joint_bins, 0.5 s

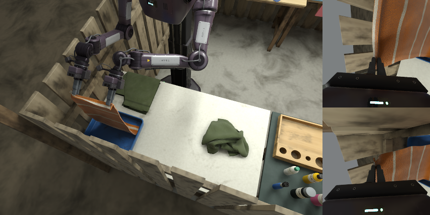R joints 22 0 -3 99 -11 -60 98, 698 -168 422, 85 12 -51, -50 -7 -86, 4. L joints 51 17 -64 91 14 -78 -34, 671 21 423, 85 11 -51, -51 -7 -86, 4. Torso joints 937. Base. Camera 899 511 1211, -35 -29 -89, -48 87 -9

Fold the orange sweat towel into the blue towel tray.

128 128 128 128 128 128 128 10 128 128 128 128 128 128 128 8 128 128 128 128
